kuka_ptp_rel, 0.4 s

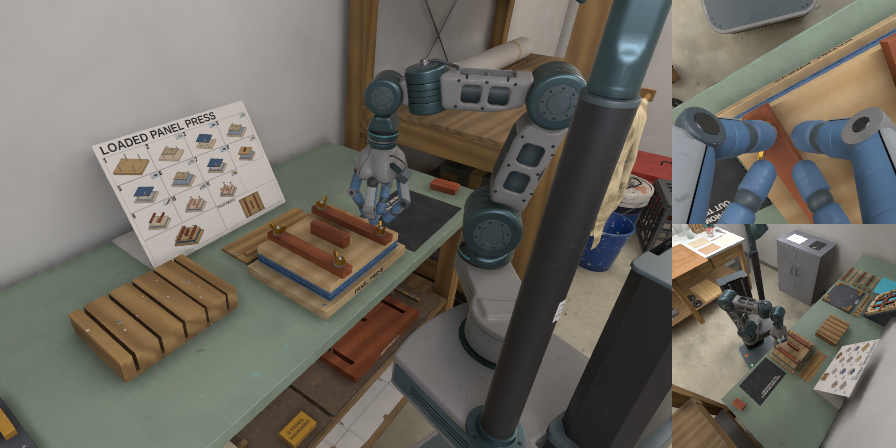R joints 33 -73 -19 121 1 78 7, 378 58 150, 0 -1 -100, 85 53 -1, 25, tips 0 -22 157, 21 0 156, 0 22 157, -22 0 157. Torso joints 545. Base. Camera -270 623 666, 69 -49 -54, -57 -82 2

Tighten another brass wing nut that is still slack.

PTP_REL {A1 -3.55, A2 -3.94, A3 1.29, A4 -2.57, A5 0.33, A6 0.90, A7 -26.54}
GRIP(26.5)
SET_thumb({thumb_x 0.0, thumb_y -0.9, thumb_z 1.0})
